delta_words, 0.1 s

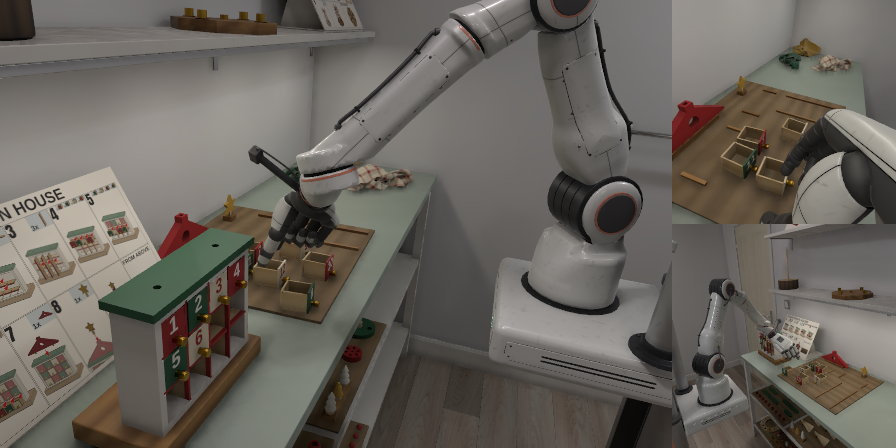R -96 442 924, -44 89 11, 25 1 97, 33, tips 21 29 177, 21 104 178, 9 62 105, -14 57 93, -30 56 85. Base. Camera 1427, 3 38 92, 100 -7 0

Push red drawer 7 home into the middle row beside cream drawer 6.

R left 11 down 1 away 55 tipaway 1 ccw 1 open 1t500500500i500500500m500500500r500500500l500500500
